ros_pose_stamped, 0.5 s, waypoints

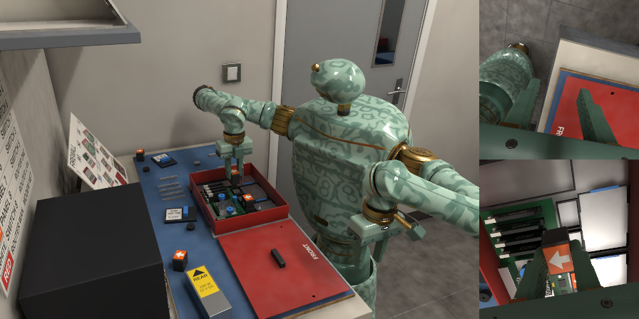R 371 -222 108, 1 -1 -100, -95 31 -1, 27. L 423 303 128, 0 0 -100, 94 -33 0, 44. Base. Camera 1053 568 703, -59 -66 -46, -75 67 1
right_pose: {position: {x: 0.3710, y: -0.2217, z: 0.1078}, orientation: {x: 0.588, y: -0.809, z: 0.007, w: 0.001}}
right_gripper: {position: 0.0267}
left_pose: {position: {x: 0.4226, y: 0.3030, z: 0.1282}, orientation: {x: 0.815, y: 0.579, z: -0.001, w: 0.000}}
left_gripper: {position: 0.0436}
base: {forward: 0.0000, left: 0.0000, turn_left: 0.000}

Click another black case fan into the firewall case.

right_pose: {position: {x: 0.3638, y: -0.1871, z: 0.0709}, orientation: {x: 0.574, y: -0.819, z: 0.000, w: 0.000}}
right_gripper: {position: 0.0000}
left_pose: {position: {x: 0.4230, y: 0.3030, z: 0.1278}, orientation: {x: 0.815, y: 0.579, z: -0.002, w: 0.000}}
base: {forward: 0.0000, left: -0.0001, turn_left: 0.000}
